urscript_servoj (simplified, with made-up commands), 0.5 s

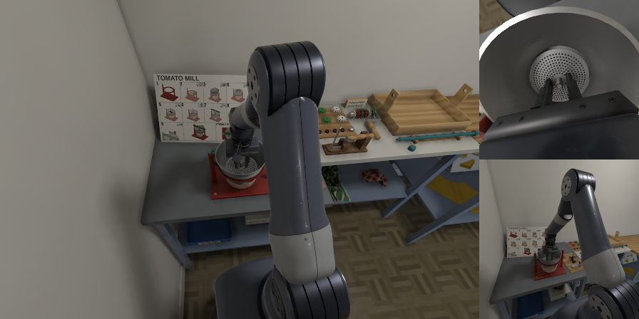R joints -3 44 90 0 46 9, 516 22 116, 1 0 -100, 11 99 0, 28. Torso joints 577. Base. Head -12 51. Camera 16 137 777, 62 -13 -78, -21 -98 0
servoj([-0.0450, 0.7710, 1.5659, 0.0034, 0.7959, 0.1537])
rq_move(191)
set_torso([0.577])
set_base([0.000, 0.000, 0.0000])
set_head([-0.2134, 0.8890])

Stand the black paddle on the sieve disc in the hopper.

servoj([-0.0108, 0.6222, 1.5116, 0.0032, 0.9999, 0.0356])
set_head([-0.2109, 0.8890])
